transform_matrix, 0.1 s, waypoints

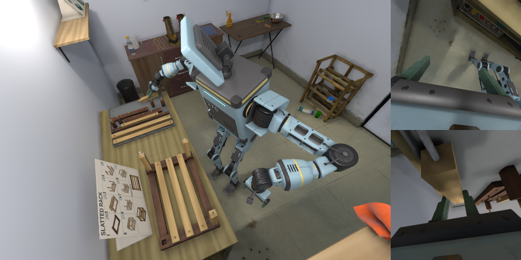R 240 -783 46, 69 -11 -71, 16 99 0, 31. L 261 434 135, 0 0 -100, 0 -100 0, 110. Base. Camera 626 556 1084, -34 -54 -77, -78 62 -9
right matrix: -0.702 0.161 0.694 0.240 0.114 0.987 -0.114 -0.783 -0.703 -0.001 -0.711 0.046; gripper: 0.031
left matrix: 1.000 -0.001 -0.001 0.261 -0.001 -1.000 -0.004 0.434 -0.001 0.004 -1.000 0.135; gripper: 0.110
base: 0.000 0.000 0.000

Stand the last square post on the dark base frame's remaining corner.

right matrix: -0.702 0.147 0.697 0.240 0.107 0.989 -0.101 -0.783 -0.704 0.004 -0.710 0.115; gripper: 0.000
left matrix: 1.000 0.001 0.001 0.261 0.001 -1.000 0.000 0.435 0.001 0.000 -1.000 0.136
